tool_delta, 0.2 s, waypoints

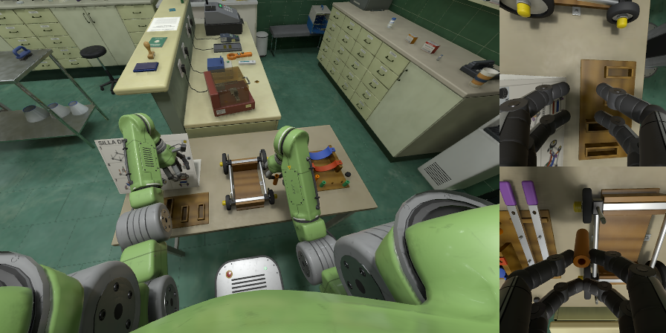R 107 582 360, -2 97 23, -99 1 -14, 11, tips 18 -14 146, 18 13 146, -18 5 143, -18 -5 143. L -286 607 375, 26 96 -7, 14 -11 -98, 29, tips 18 22 146, 18 -23 147, -18 -22 146, -18 23 147. Base. Head -8 56. Camera 790, 0 83 56, 100 0 0

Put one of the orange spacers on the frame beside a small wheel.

R513526486498497501489t500520491i500472486m500480489r500519489 L500500500500500500501t500500500i500500500m500500500r500500501 B500500500 E500500
